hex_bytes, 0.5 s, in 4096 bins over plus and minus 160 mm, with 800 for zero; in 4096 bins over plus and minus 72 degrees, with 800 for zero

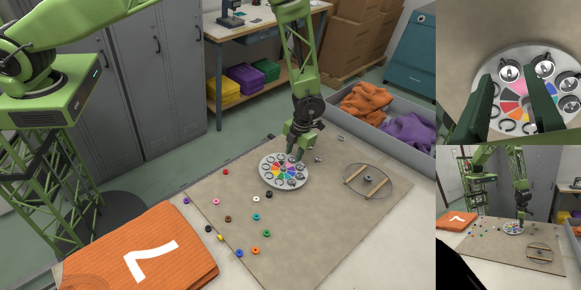R 274 695 676, 0 100 0, 55 0 -83, 37. Base. Camera 741, 0 68 73, 100 1 0

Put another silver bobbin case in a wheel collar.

AD255A75F7FE8044C5A21800800800
